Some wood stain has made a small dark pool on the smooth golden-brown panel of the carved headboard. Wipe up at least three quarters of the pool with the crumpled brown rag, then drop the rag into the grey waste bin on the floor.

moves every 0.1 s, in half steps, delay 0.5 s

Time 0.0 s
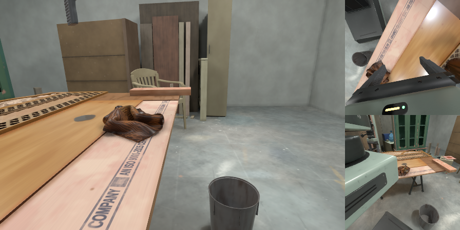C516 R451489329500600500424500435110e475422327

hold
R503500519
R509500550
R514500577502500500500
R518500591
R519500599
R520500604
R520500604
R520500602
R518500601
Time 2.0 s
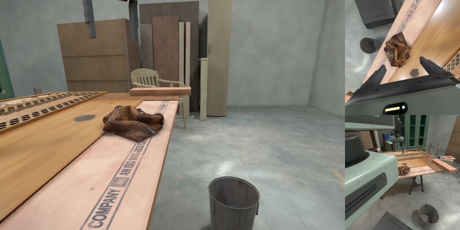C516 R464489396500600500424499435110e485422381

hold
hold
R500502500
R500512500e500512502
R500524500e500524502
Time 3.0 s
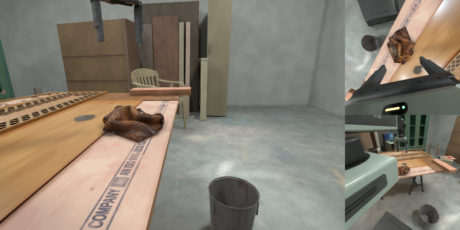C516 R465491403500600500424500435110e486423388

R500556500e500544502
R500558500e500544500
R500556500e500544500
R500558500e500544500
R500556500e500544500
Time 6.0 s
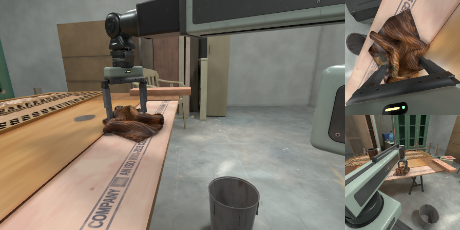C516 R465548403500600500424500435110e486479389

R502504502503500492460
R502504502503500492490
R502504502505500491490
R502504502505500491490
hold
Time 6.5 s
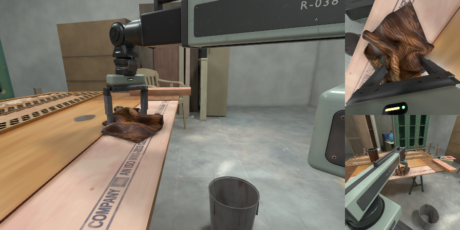C516 R465552402496600499424496435110e488486389

R501502504503500492490
R499502504503500492490
R499502504505500493490
hold
R500502502503502494490
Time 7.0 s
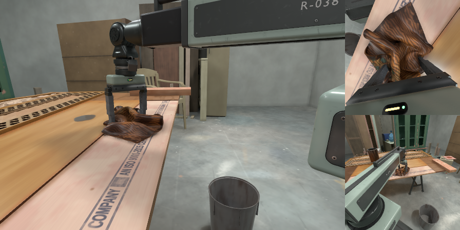C516 R465552402496600499424496435100e488486389

R502502502503502494490
R501502504503500494490
R501502504503500496490
R503502505503500496490
R503502505503500494490
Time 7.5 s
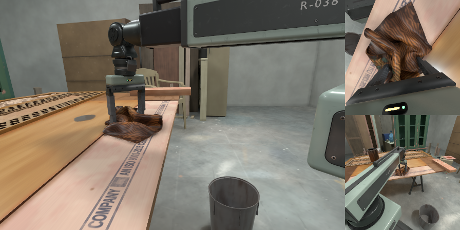C516 R465552402497600499424497435083e487486389

R501502504503500494490
R501502504505500497490
R501502504505500497490
R501502504503500496490
R503502505503502496490
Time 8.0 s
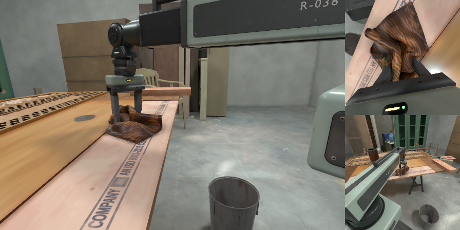C516 R465552402498600499424498435064e487486389

R503502505503502496490
R503502505503500496490
R503502505503500496490
R503502505503500496490
R501502504503500496490
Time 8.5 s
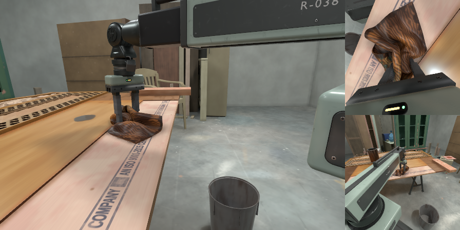C516 R465552402498600499424498435040e487486389

R501502504501500496490
R501502504501500496490
R503502505503500496490
R503502505502500498490
R503502505502500498490
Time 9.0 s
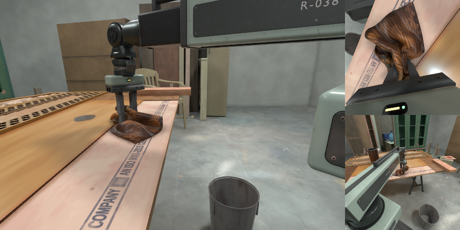C516 R465552402498600500424498435029e487486389

hold
hold
R501496504501500496500
R501486504e494484501
R501470504e496470499
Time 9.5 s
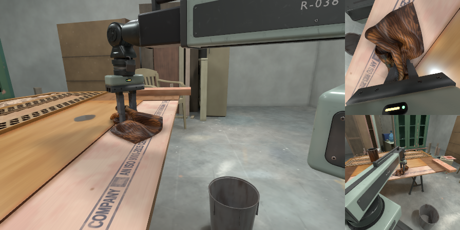C516 R465552402498600499424498435025e487486389

R502454502e500460500
R500442500e500454500
R500440500e500454500
R500442500e500456500
R500442500e500456500
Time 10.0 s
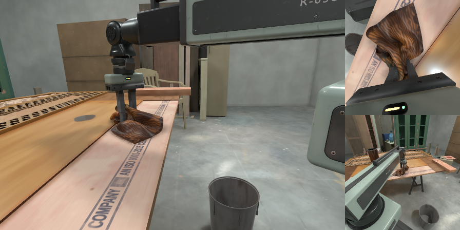C516 R465551403500600500424500435024e486484389

R500442500e500456500
R500442500e500456500
R500448500e500456500
R500458500e500460500
hold
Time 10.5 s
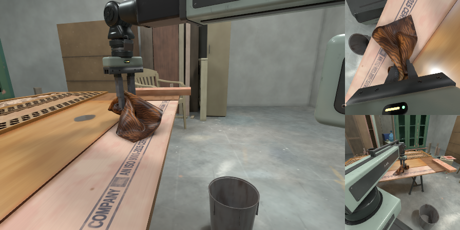C516 R465538403500600500424500435024e486472389

hold
R500502500
hold
hold
hold
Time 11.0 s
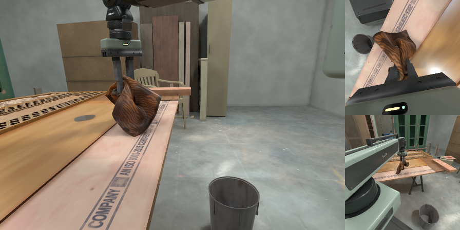C516 R465526403500600500424500435024e486460389

hold
hold
hold
R471498504
R442498510
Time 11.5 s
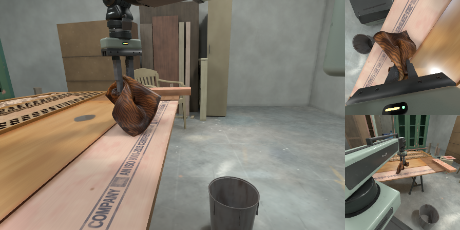C516 R465527403500600500424500435024e486459389

R419500515
R409500516
R403500517
R405500517
R405500517
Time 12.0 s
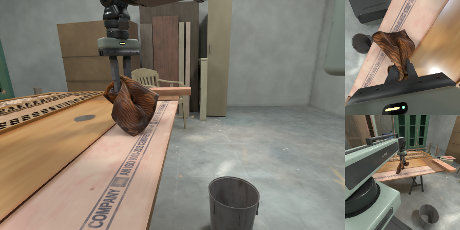C516 R461526403500600500424500435024e484459389

R407500516
R417500515
R432500511
R453500508
R473500504
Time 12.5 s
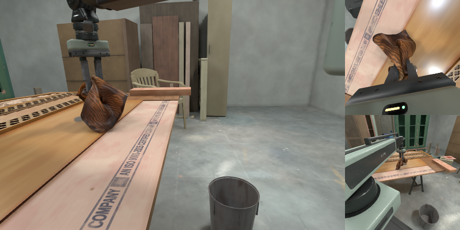C516 R436526408501600500424500435024e460459395

R490500503
hold
hold
hold
hold
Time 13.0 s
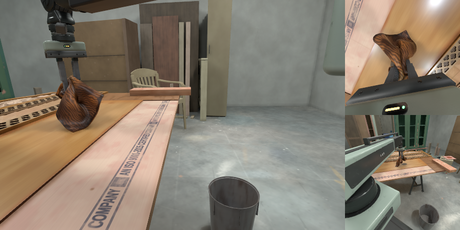C516 R418526412500600500424500435024e440459399

R500502500
R500512500e500512500
R500526500e500528500
R500542500e500538500
R500554500e500544500
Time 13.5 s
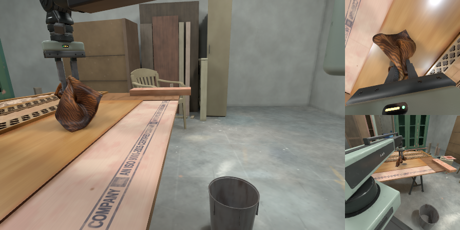C516 R417526412500600500424500435024e439459399

R500556500e500544500
R500558500e500544500
R500556500e500544500
R500556500e500544500
R500556500e500544500
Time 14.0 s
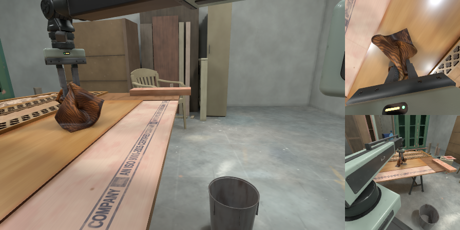C516 R417533412500600500424500435024e439464399

R500550500e502544500
R500538500e502538500
hold
R500504500
hold
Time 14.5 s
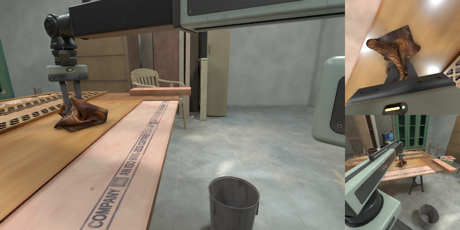C516 R417545412500600500424500435024e439477399

hold
hold
R484504510
R470504524
R468504544
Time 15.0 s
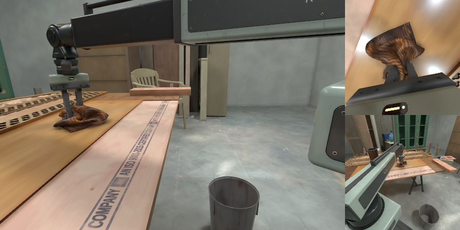C516 R417551412499600500424500435024e439484399

R474504559
R484504572
R495504578
R508504576
R519502567
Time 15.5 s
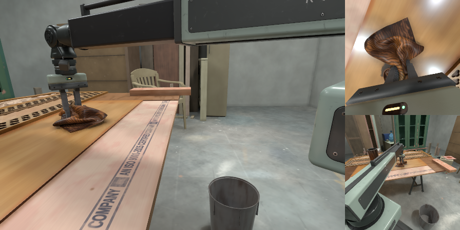C516 R414551415500600499424500435024e436485402

R529502552
R536504535
R539504511
R538502487
R533502464
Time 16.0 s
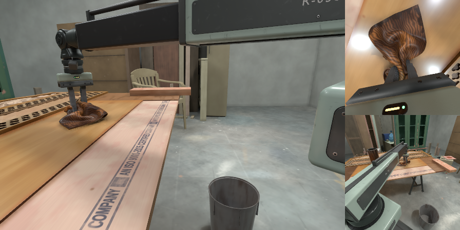C516 R413551432499600499424499435024e433485417

R526502443
R514502429
R502502424
R488502428
R477502434
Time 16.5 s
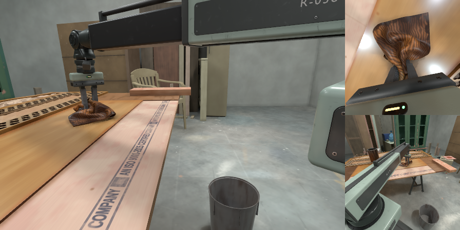C516 R421551435498600501424499435024e442484421

R469502449
R464502469
R461502493
R460502513
R465502538
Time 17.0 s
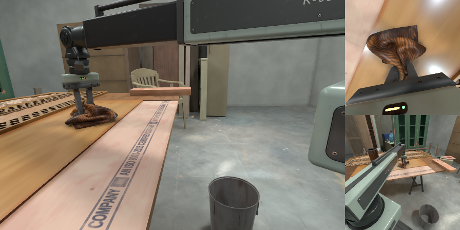C516 R422551418500600501424500435024e444484405

R472502557
R484502571
R495502578
R510502576
R519502567
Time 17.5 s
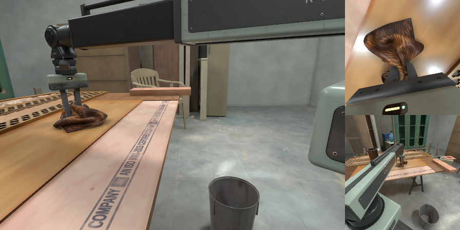C516 R414551415500600500424500435024e436484402

R529502550
R534502533
R539502509
R538502487
R533502462
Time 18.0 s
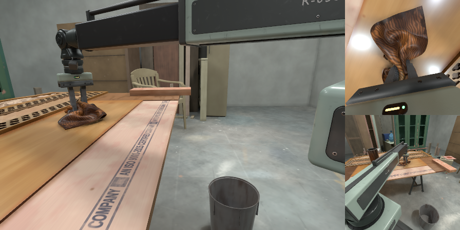C516 R413551432499600499424499435024e433484417

R524502445
R512502429
R500502423
R488502426
R479502434
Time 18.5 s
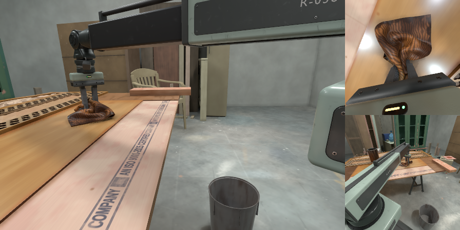C516 R421551435499600501424499435024e442484421

R469502449
R466502467
R474502482
R487502492
hold
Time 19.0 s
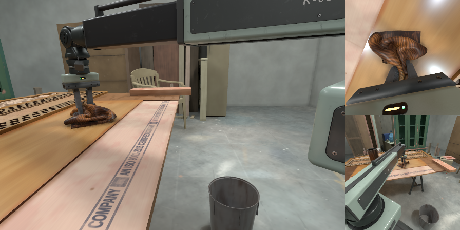C516 R422551418500600501424500435024e444484405

hold
R494500497
R494490497e498488498
R496474497e498474498
R498458500e500460500
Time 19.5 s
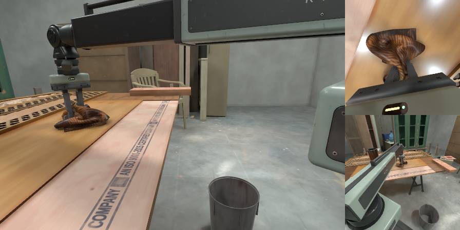C516 R418551412500600500424500435024e439484400

R500446500e500456500
R500440500e500456500
R500442500e500456500
R500442500e500456500
R500442500e500456500
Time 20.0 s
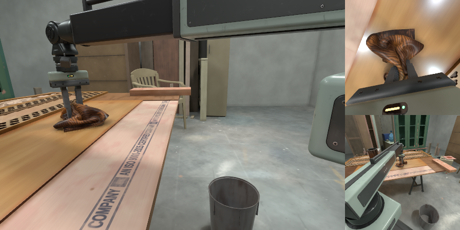C516 R417548412500600500424500435024e439482399

R500442500e500456500
R500442500e500456500
R500444500e500456500
R500442500e500456500
R500448500e500456500
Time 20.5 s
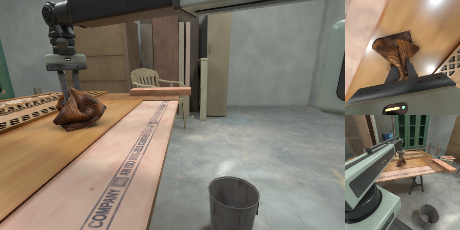C516 R417535412500600500424500435024e439469399

R500456500e502458500
R500474500e502474500
hold
hold
hold
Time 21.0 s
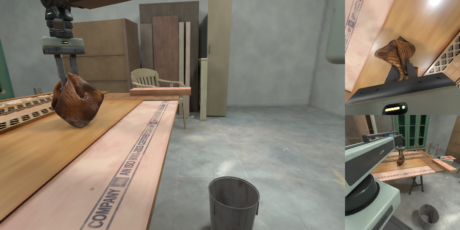C516 R417522412500600500424500435024e439457399

hold
hold
hold
hold
hold
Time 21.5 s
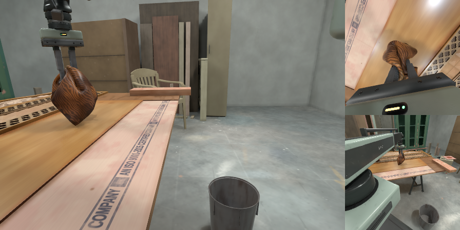C516 R417518412500600500424500435024e439451400

hold
hold
hold
hold
hold
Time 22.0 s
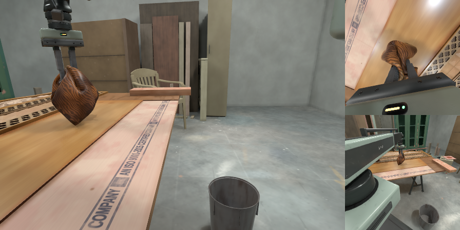C516 R417518412500600500424500435024e439451400

R533498509500502500500
R566498517500506500500
R590498524500508500500
R599500528500508500500
R603500528500510500500
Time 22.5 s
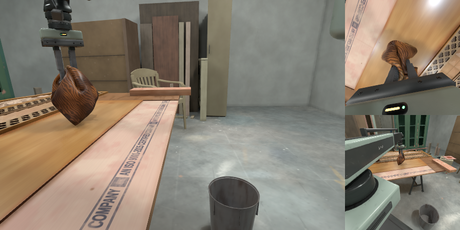C516 R417518412500600500424500435024e439451400

R605500529500512498500
R603500528500512498500
R605500529500510498500
R605500529500510498490
R605500531500512498500
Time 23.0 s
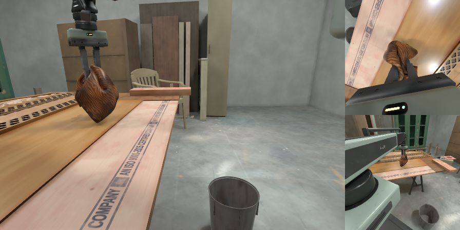C516 R438518418499600500420499440024e456451403

R605500531500512498500
R603500528500512500500
R605500529500512500500
R605500531500512498500
R605500531500512498500
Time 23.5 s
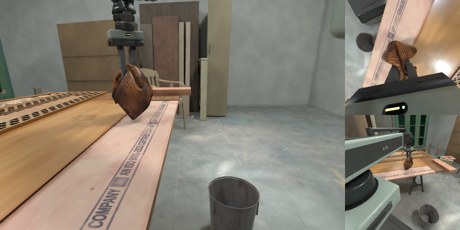C516 R466518425499600500415500448024e483451408

R605500531500512498500
R605500529500512498500
R605500529500512498500
R603500528500512498500
R603500530500514498500
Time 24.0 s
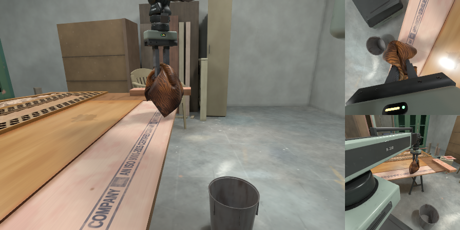C516 R495518433499600500410499456023e510451413

R605500531500514498500
R605500529500512500500
R603500528500512500500
R605500531500512498500
R605500531500512498500
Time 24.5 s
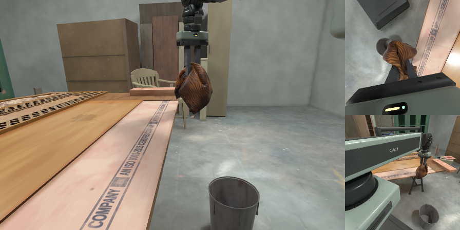C516 R524518441499600500406499465023e535451418

R603500528500512498500
R591500527500512498500
R576500522500510498500
R550500515500508498500
R529500508
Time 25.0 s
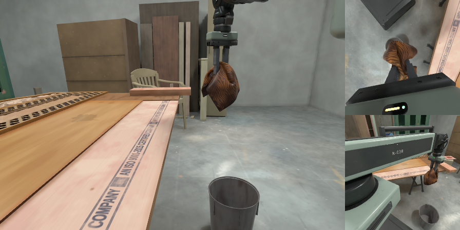C516 R553518448499600500403499474023e559451424

R512500504
hold
R500500500500504498500
hold
hold
